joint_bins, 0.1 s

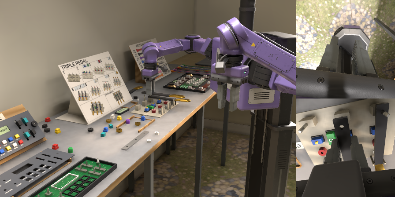R joints 119 91 59 129 54 108 -139, 377 -353 85, 0 0 -100, -60 -80 1, 21. L joints 102 103 111 123 2 -165 -43, 309 441 264, 0 0 -100, 61 -79 0, 27. Torso joints 689. Base. Camera 736 1379 597, -19 -94 -30, -98 20 0

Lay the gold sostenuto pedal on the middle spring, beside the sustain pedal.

128 130 128 129 128 127 128 0 128 128 128 128 128 128 128 74 128 128 128 128
